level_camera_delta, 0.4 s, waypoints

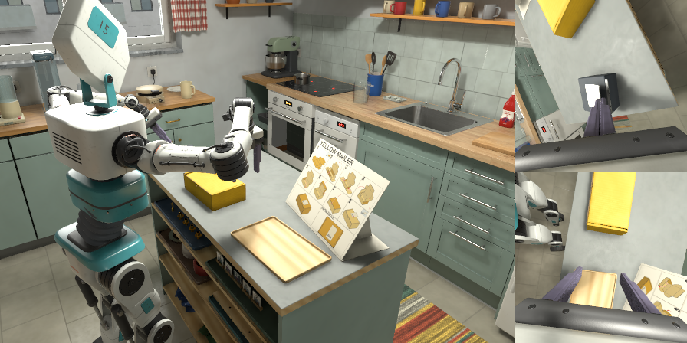R -48 597 1251, 0 99 17, 81 -10 58, 90. L -446 685 1808, 56 82 13, -80 57 -18, 0. Base. Camera 808, 0 43 90, 100 0 0

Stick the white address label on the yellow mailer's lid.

R500500499500500500500 L524416505498500510499 B500500500
